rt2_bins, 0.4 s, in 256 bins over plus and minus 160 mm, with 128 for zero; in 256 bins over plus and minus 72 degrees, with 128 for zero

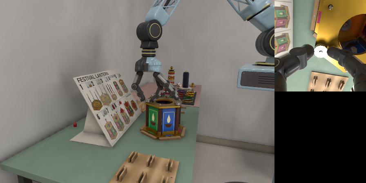R 503 368 165, 1 0 -100, -92 -39 -1, 22, tips 0 -23 176, 30 125 157, 0 22 178, -30 125 157. Camera 108 1027 357, 55 -81 -21, -83 -57 0

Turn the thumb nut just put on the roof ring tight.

0 128 128 128 128 128 51 245 128 133 126 128 121 134 128 121 125 128 121 134
